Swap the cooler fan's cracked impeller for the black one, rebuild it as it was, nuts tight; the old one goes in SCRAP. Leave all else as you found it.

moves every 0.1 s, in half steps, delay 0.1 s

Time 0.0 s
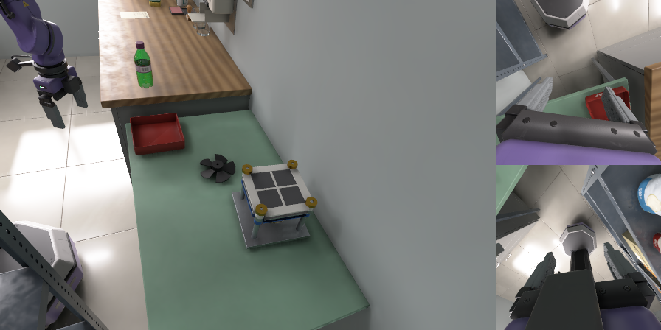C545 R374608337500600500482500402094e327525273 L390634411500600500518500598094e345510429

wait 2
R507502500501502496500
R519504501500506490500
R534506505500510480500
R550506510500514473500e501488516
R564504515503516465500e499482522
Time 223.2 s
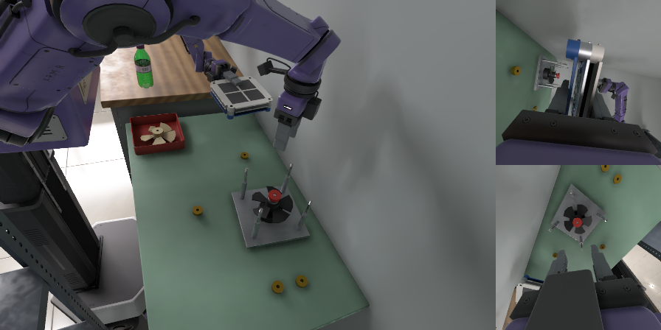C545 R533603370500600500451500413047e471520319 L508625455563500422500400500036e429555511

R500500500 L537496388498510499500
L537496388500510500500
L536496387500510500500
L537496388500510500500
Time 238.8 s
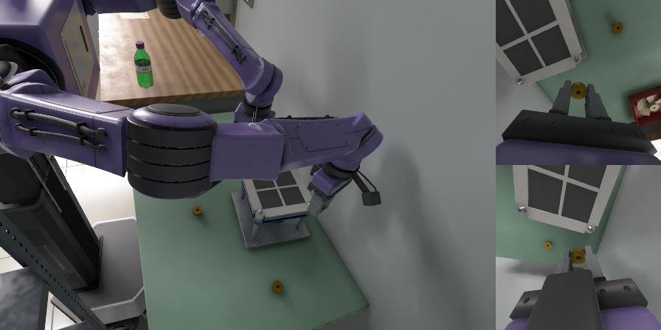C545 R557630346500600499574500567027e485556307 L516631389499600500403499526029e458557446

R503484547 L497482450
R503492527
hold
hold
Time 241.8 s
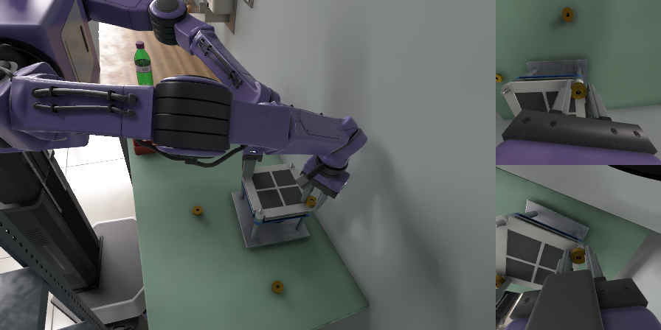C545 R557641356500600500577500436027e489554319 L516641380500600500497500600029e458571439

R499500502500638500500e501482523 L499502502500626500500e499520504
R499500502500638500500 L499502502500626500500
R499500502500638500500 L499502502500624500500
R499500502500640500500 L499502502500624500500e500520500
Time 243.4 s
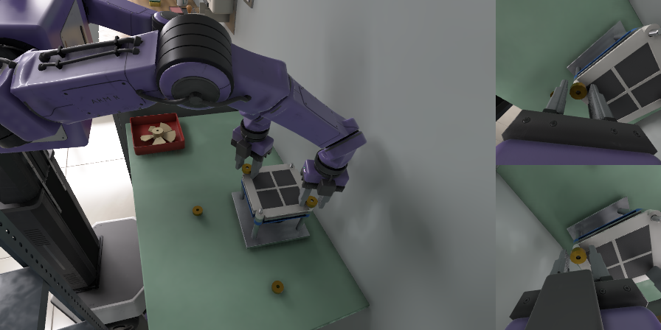C545 R557641356500600500400500504040e488544334 L516641380500600500580500441040e457578439

R500500500500414500500 L499500502500422500500
R500500500500380500500e504516468 L500500500500392500500e502490501
R500500500500366500500 L500500500500380500500
R498500499500362500500 L500500500500378500500
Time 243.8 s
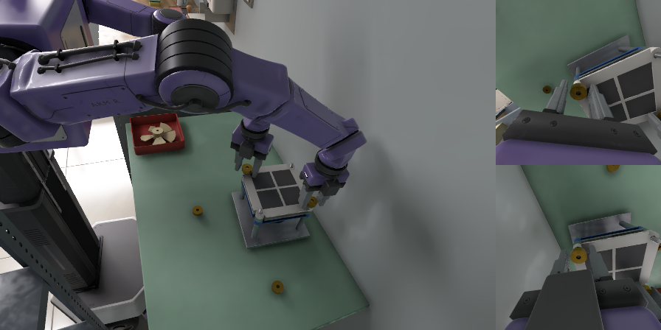C545 R557641356500600500405500467040e488545331 L516642380500600500596500470040e457577439

R500500500500362500500 L500498500500376500500e501488498
R500500500500362500500e503522470 L500498500500376500500
R500500500500362500500 L498500499500374500500
R500500500500362500500 L500500500500376500500
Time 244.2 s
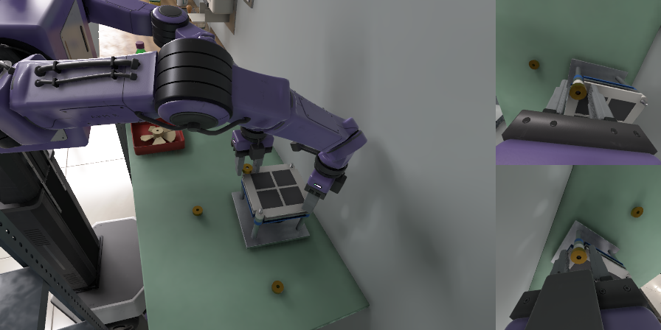C545 R557641356500600501456500410040e489548326 L516641380500600500592500539040e458575439

R500500500500362500500e502522474 L500500500500376500500e501486498
R498500499498362499500 L500498500500376500500
R500500500498362499500 L499500502500374500500
R500500500500362500500e501524478 L499500502500374500500e501486498
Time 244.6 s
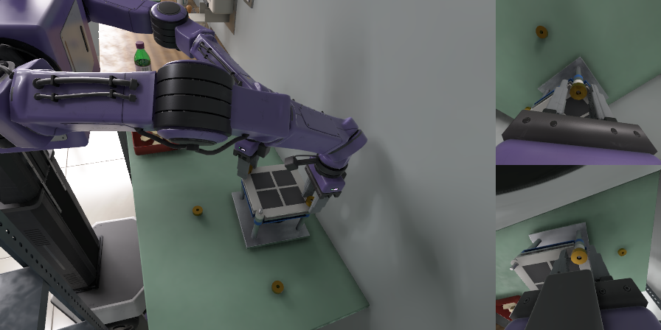C545 R557641356500600500532500405040e489552321 L516642380500600500545500589040e458573439

R500500500499362502500 L499500502500376500500
R500500500499362502500 L500500500500376500500
R500500500500362500500 L500498500500376500500e498484493
R499500502500360500500 L500498500500374500500
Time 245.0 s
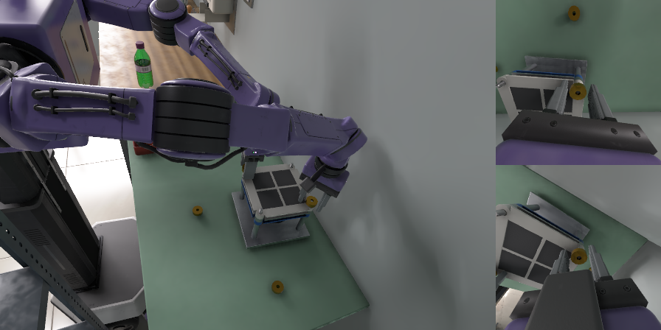C545 R557641356499600500590500455040e489556319 L516642380500600500476500597040e458570438

R499498502500360500500e497524480 L500498500500374500500e500488497
R500498500500362500500 L500500500500376500500
R500500500500370500500 L500500500500382500500
R500500500500406500500 L500500500500414500500
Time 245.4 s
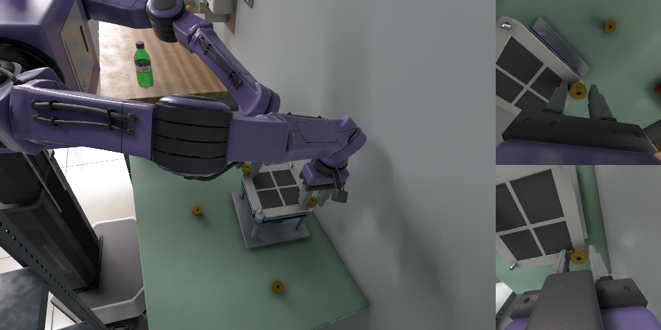C545 R557641356500600500595500532040e489559316 L516642380500600500419500558040e457568437

R500500500500446500500
hold
R499500502500494500460 L500498500500496500460
hold
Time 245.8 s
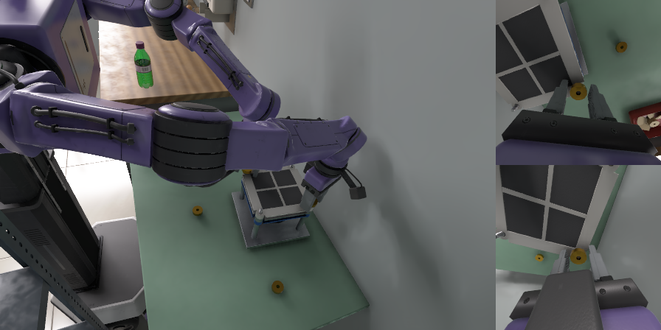C545 R557641356500600499573500568040e489561315 L516642380500600500403500524040e457566436

hold
hold
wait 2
R500500500501544498500 L500500500500544500500e500508507
R500500500501588498500 L500500500500588500500
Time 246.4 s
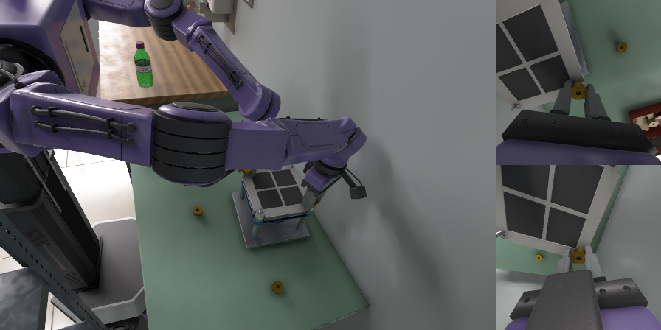C545 R557641356500600499573500568027e489561315 L516642380500600500403499524027e457566436

R500500500500624500500e500484510 L500500500500624500500
R500500500500636500500 L500500500500634500500
R500500500500638500500e500486510 L500500500500638500500e503520512
R500500500500638500500 L500500500500638500500
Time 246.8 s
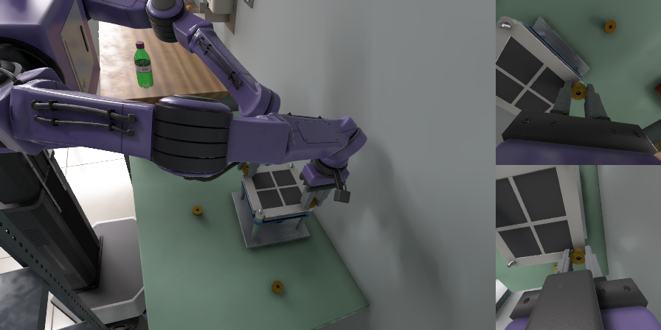C545 R557641356500600500598500519027e489559316 L516642380500600501431500572027e457568437

R500500500500638500500 L500500500500638500500
R497500500500638500500 L500500500500638500500e501520506
R497500500500640500500 L500500500500640500500
R497500500500640500500e498478516 L500500500500640500500
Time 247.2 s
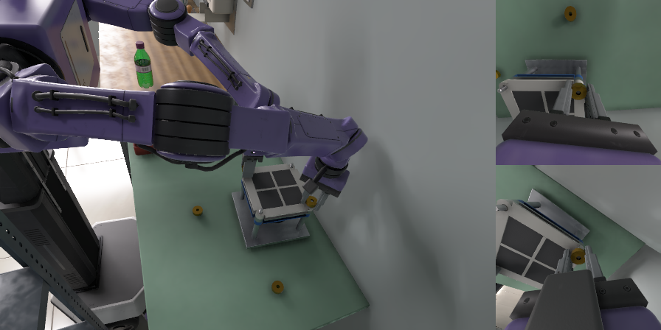C545 R557641356499600500583500444027e489555319 L516642380500600501501499600027e458571438

R497500500500640500500 L500500500500640500500
R497500500500638500500 L500500500500638500500
R497500500500638500500 L500500500500638500500e498518506
R497500500500638500500 L500500500500638500500
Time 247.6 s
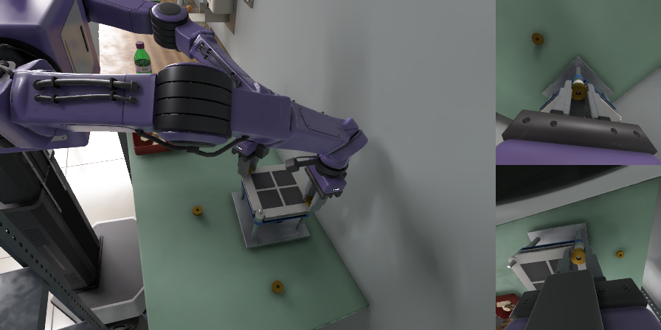C545 R558641356499600500518500402027e489552322 L516642380500600500572500569027e458574439

R499500502500638500500e498480526 L500500500500638500500
R499500502500638500500 L500500500500640500500
R498500503500638500500 L500500500500640500500e497518500
R498500503500640500500e497482528 L500500500500640500500
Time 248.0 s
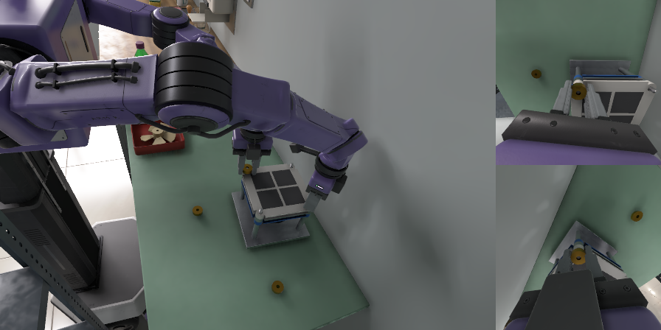C545 R557641356500600501444500417027e489548326 L516642380500600500600500499027e458576440

R498500503500640500500 L500500500500638500500
R499500502500632500500 L500500500500632500500
R499500502500594500500 L500500500500596500500
R499500502500552500513 L500500500500554500513
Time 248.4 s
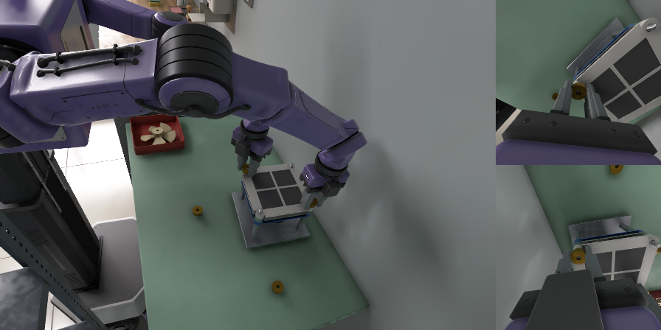C545 R557642356500600501404500472027e488546331 L516642380500600500576500435027e457579440

hold
hold
hold
R500498500500492500500 L500500500500492500500
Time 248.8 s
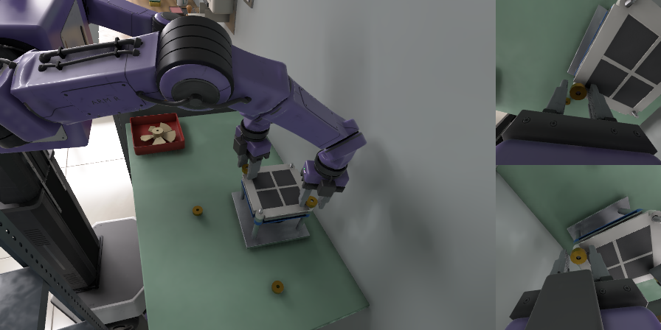C545 R557642356500600501400500504040e488545333 L516642380500600500551500414040e457579440

R499500502500456500500 L500500500500456500500e499500502
R500500500500414500500 L500500500500414500500
R500500500500382500500e504516468 L499500502500380500500e502494501
R500500500500366500500 L499500502500366500500
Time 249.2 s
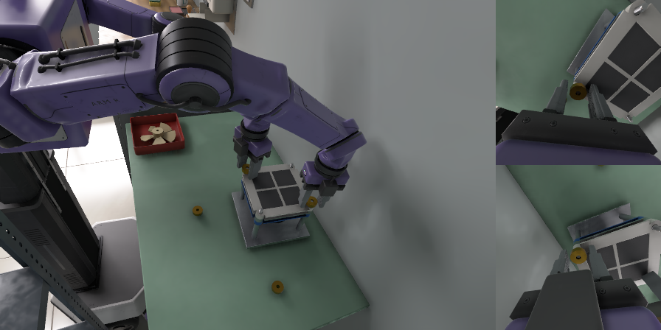C545 R557642356500600501401500485040e488545332 L516642380500600499567500426040e457579440

R500500500500364500500 L499498502500362500500
R500500500500362500500 L500498500500362500500e501488498
R499500502500362500500 L500498500500362500500
R500500500500362500500e501522471 L500500500499362502500
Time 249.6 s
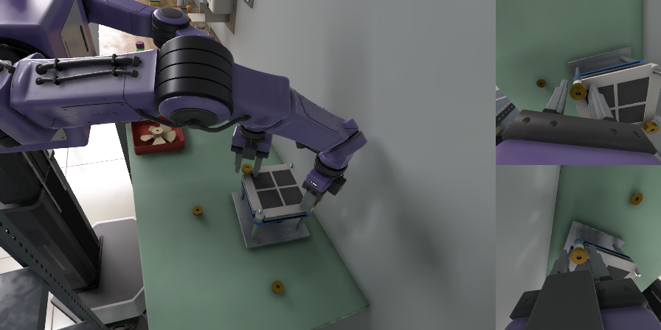C545 R557642356500600501432500427040e489548327 L516642380501600500599499483040e458576440

R500498500500362500500 L500500500500362500500
R498500499500362500500 L500500500500360500500e500490497
R500500500500362500500 L500500500500360500500
R500500500500362500500 L499500502500360500500
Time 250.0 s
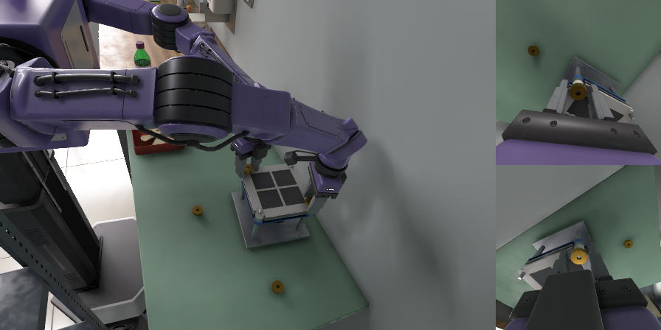C545 R557642356499600500513500401040e489552323 L516642380501600500576499565040e458574439

R500500500500362500500e501524478 L499500502500362500500
R500498500500360500500 L499498502500362500500
R498500499500360500500e502516487 L498498499500362500500e499486494
R500500500500362500500e499522482 L498498499500362500500
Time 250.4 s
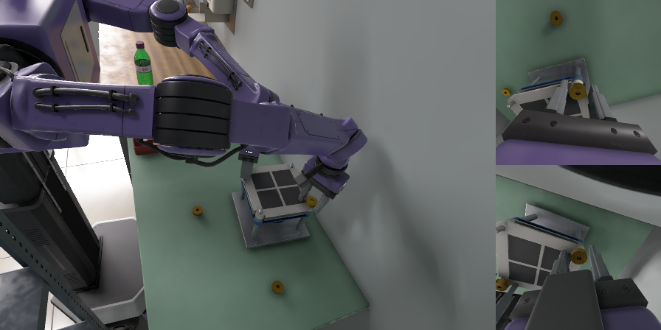C545 R557642356499600500579501439040e489555319 L516642380500600501508499600040e458571438

R499500502500362500500 L500500500499362502500
R499500502500362500500 L502500501500362500500
R500500500500362500500 L502500501498360499500e501484496
R500500500501368498500 L500500500498368499500
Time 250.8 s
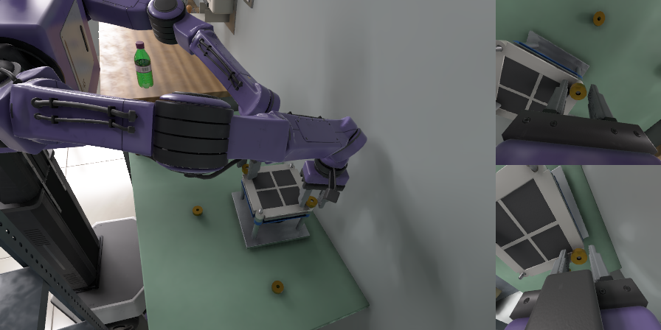C545 R557642356499600500599501513040e489559316 L516642380500600501435499576040e457569437

R500500500500404500500 L498500499500404500500
hold
L498498499500480500500
R500500500500496500460 L499500502500496500460
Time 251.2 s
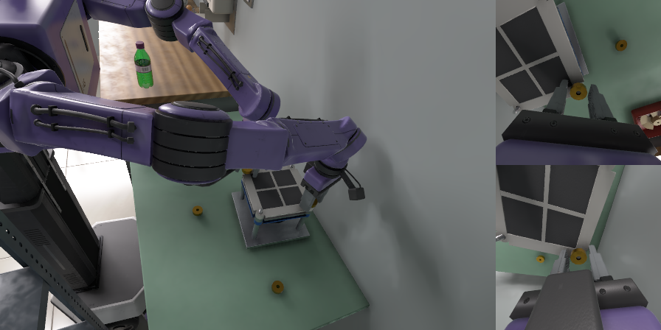C545 R557642356500600500575500566040e489561315 L516642380500600500403500526040e457567436

hold
hold
L500500503500500500500
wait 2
R500500500501544498500e500500497 L499500502500544500500
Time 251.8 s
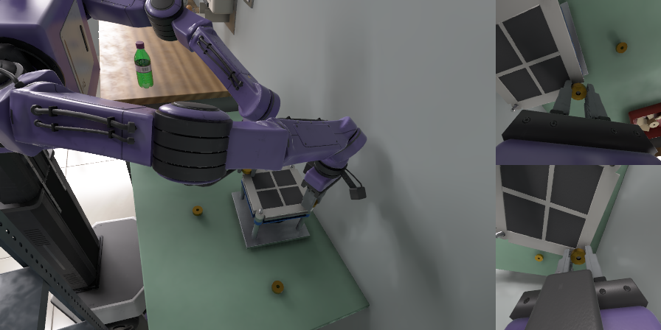C545 R557642356500600500573501568027e489561315 L516642380500600500403500524027e457567436

R500500500500588497500 L499500502500588500500
R500500500500622497500 L500500503500624500500
R500500500498634499500e498482509 L500500503500634500500e503520510
R500500500500638500500 L500500503500638500500
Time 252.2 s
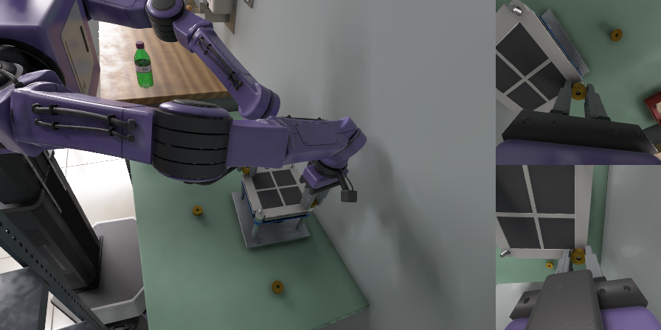C545 R557642356500600500593500537027e489560316 L516642380500600500418500557027e457568437

R500500500500638500500 L502500501500638500500
R499500502500638500500 L502500501500638500500e500520507
R497500500500638500500 L502500501500638500500
R497500500500640500500 L502500501500640500500
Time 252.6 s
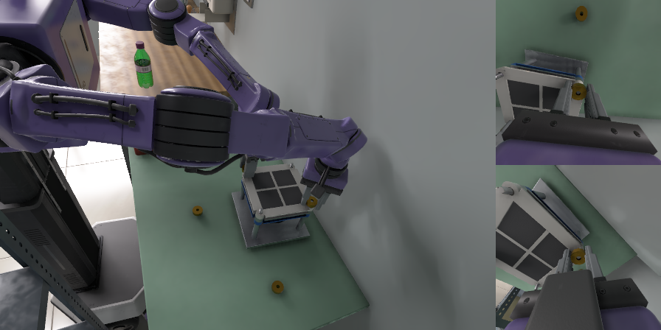C545 R557642356499600500595500470027e489557318 L516642380500600500473500596027e458571438

R497500500500640500500 L502500501500640500500e500518503
R497500500500640500500e500478520 L502500501500640500500
R497500500500638500500 L500500500500638500500
R497500500500638500500 L500500500500638500500
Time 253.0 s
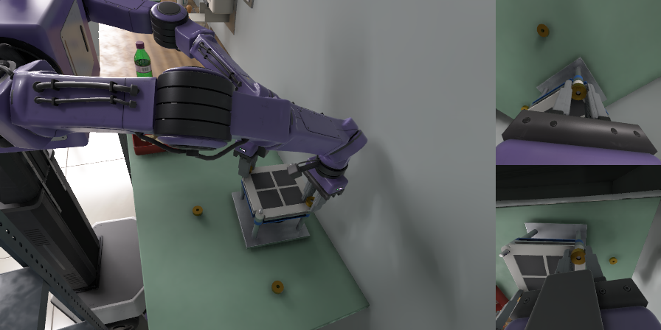C545 R558642356499600500537500407027e489553321 L516642380500600500557500582027e458574439

R497500500500638500500e498480523 L500500500500638500500e497516500
R499500502500638500500 L500500500500638500500
R499500502500638500500 L500500500500638500500
R499500502500638500500e497482528 L500500500500640500500e498516499
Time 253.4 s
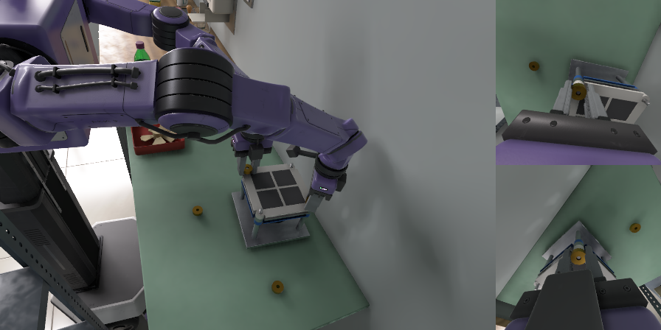C545 R558642356500600500470500405027e489549325 L516642380500600500596500528027e458576440

R499500502500640500500 L500500500500640500500
R499500502500640500500 L500500500500640500500
R499500502500632500500 L500500500500632500500e498516496
R499500502500594500500 L498500499500596500500
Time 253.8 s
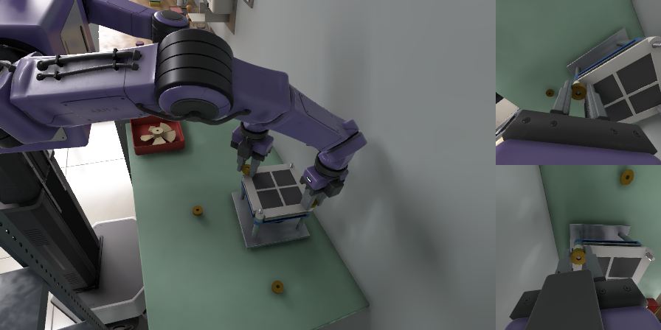C545 R557642356500600501407500463027e488546330 L516642380500600500582500443027e457578440

R499500502500552500513 L498500499500552500513
L498500499500520500500
hold
L500500500
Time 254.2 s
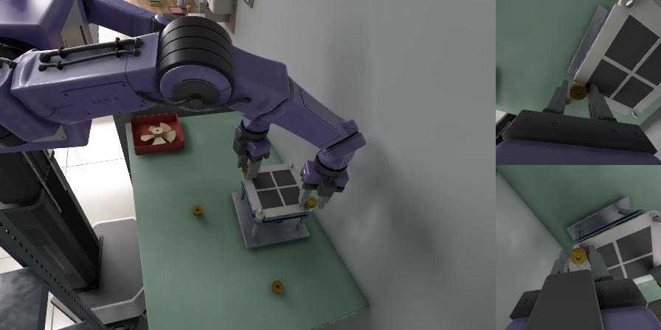C545 R557642356500600501400500503040e488545333 L516642380500600500553500415040e457580439

R500498500500492500500 L500500500500492500500
R500498500500456500500e500506483 L499500502500456500500
R500500500500414500500 L499500502500414500500
R500500500500382500500 L499500502500380500500
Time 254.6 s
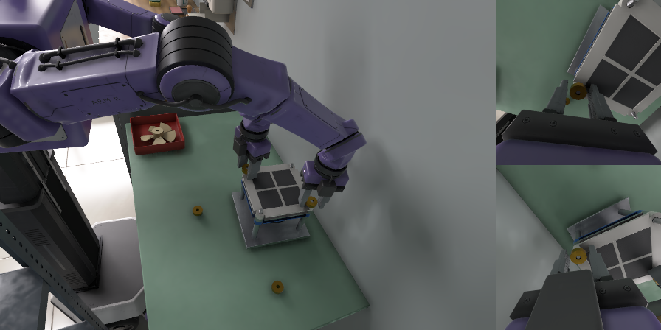C545 R557642356500600501400500498040e488545333 L516642380500600500556500417040e457580439

R500500500500368500500 L500500500500366500500e502488501
R500500500500364500500 L500500500500362500500
R500500500500362500500 L500500500500362500500
R499500502500360500500e503522470 L500498500500362500500e501486496
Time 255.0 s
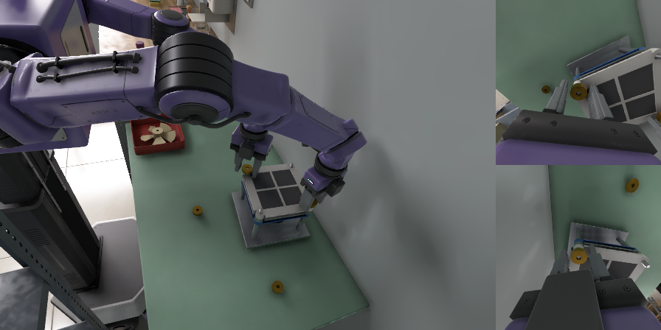C545 R557642356500600501419500442040e489548328 L516642380500600500593500464040e458578440

R499500502500360500500 L500500500500362500500
R500498500500362500500 L500498500500362500500
R498500499500362500500 L500500500499360502500e500488497
R500498500500362500500 L499500502500360500500
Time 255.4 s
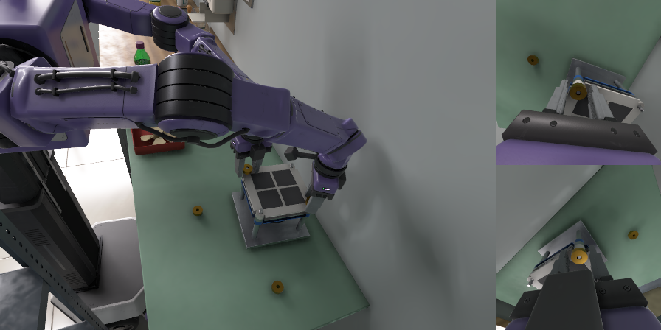C545 R557642356499600500494500400040e489551323 L516642380501600500587499549040e458575439

R500500500500362500500e499524474 L499500502500360500500
R500500500500362500500 L500500500500362500500
R500500500500362500500 L500498500500362500500e499488494
R500500500500362500500 L500498500500362500500
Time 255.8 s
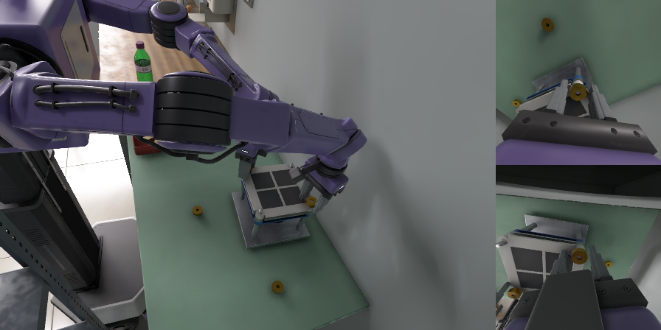C545 R557642356499600500566500425040e489555320 L516642380500600500527500596040e458572438

R500500500498362499500 L500500500500362500500
R500500500498362499500e499522482 L500500503500362500500e500484497
R499500502500362500500 L500500500498362499500
R500500500500362500500 L500498500498360499500
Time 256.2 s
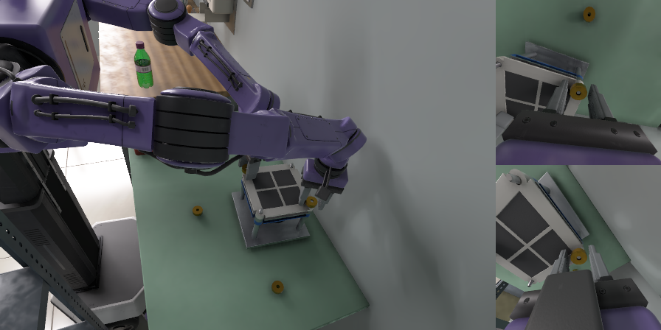C545 R557642356500600499600500493040e489558317 L516642380500600501451499587040e457570437

R500500500500368500500 L500498500500368500500e498486496
R500500500500404500500 L500500500500404500500
R500500500500446500500
R499500502 L500500500500480500500
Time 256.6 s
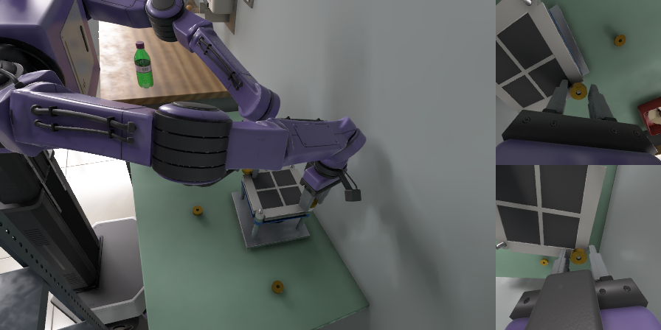C545 R557642356500600499579500561040e489561315 L516642380500600500405500532040e457568437

R499500502500496500460 L499500502500496500460
hold
hold
hold
